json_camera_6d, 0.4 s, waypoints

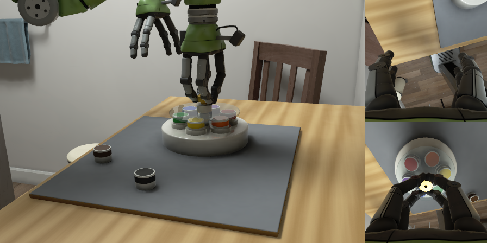R 45 -52 834, 3 95 30, -58 26 -77, 0, tips 19 -5 146, 18 6 147, -18 5 146, -18 -6 146. L -68 -189 1080, 9 98 15, -58 18 -80, 126, tips 18 74 147, 18 -74 147, -18 -74 147, -18 74 147. Base. Camera 311, -3 -95 -30
{"right": {"position": [0.045, -0.052, 0.834], "rotation": [0.817, 0.147, -0.558, -0.576, 0.261, -0.774], "gripper": 0.000, "thumb": [0.019, -0.005, 0.146], "index": [0.018, 0.006, 0.147], "middle": [-0.018, 0.005, 0.146], "ring": [-0.018, -0.006, 0.146]}, "left": {"position": [-0.068, -0.189, 1.080], "rotation": [0.811, 0.014, -0.585, -0.578, 0.181, -0.796], "gripper": 0.126, "thumb": [0.018, 0.074, 0.147], "index": [0.018, -0.074, 0.147], "middle": [-0.018, -0.074, 0.147], "ring": [-0.018, 0.074, 0.147]}, "base": [0.000, 0.000, 0.000]}

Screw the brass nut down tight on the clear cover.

{"right": {"position": [0.045, -0.052, 0.834], "rotation": [0.832, 0.140, -0.537, -0.554, 0.264, -0.790], "gripper": 0.014, "thumb": [0.019, -0.015, 0.147], "index": [0.018, 0.016, 0.146], "middle": [-0.018, 0.014, 0.147], "ring": [-0.018, -0.015, 0.146]}, "left": {"position": [-0.068, -0.188, 1.080], "rotation": [0.811, 0.015, -0.585, -0.578, 0.182, -0.796], "gripper": 0.126, "thumb": [0.018, 0.074, 0.147], "index": [0.018, -0.074, 0.147], "middle": [-0.018, -0.074, 0.147], "ring": [-0.018, 0.074, 0.147]}, "base": [0.000, 0.000, 0.000]}
